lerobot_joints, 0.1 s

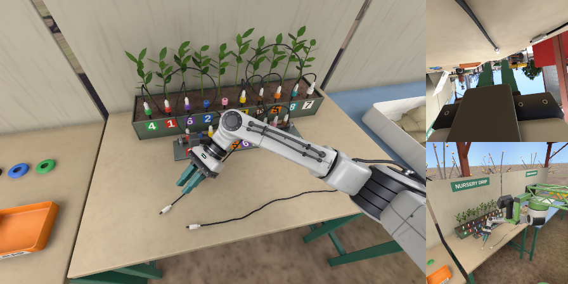R joints 41 55 -85 97 106 -75 111, 765 211 59, -38 73 -57, -89 -46 0, 19. Torso joints 460. Base. Head -12 50. Camera 518 179 536, 63 -13 -77, -21 -98 0
{"j1.pos": 41.1, "j2.pos": 55.5, "j3.pos": -85.5, "j4.pos": 97.4, "j5.pos": 106.3, "j6.pos": -74.5, "j7.pos": 111.3, "grip.pos": 20, "t1.pos": 459.6, "forward.pos": 0.0, "left.pos": 0.0, "turn_left.pos": 0.0, "pan.pos": -11.9, "tilt.pos": 50.0}

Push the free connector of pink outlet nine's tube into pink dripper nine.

{"j1.pos": 40.3, "j2.pos": 55.1, "j3.pos": -85.7, "j4.pos": 97.4, "j5.pos": 105.8, "j6.pos": -74.1, "j7.pos": 111.5, "grip.pos": 20, "t1.pos": 459.5, "forward.pos": 0.1, "left.pos": 0.0, "turn_left.pos": 0.0, "pan.pos": -11.9, "tilt.pos": 50.0}
